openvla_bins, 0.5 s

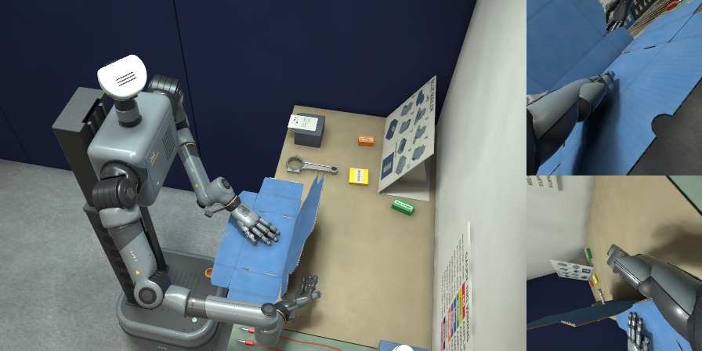R 121 313 1658, 16 -91 39, 64 39 66, 0, tips 58 90 67, 29 106 124, 6 107 125, -18 106 121. L -41 225 1949, 22 72 66, -80 -25 54, 29, tips 58 -103 74, 33 -143 96, 6 -153 101, -22 -144 97. Base. Camera 2406, -2 -64 -77

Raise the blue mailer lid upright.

111 100 144 111 149 92 1 128 128 128 128 128 128 128 128 128 128 128 128 128 128 128 128 128 128 34 128 128 128 128 128 128 128 129 128 128 130 130 128 128 128
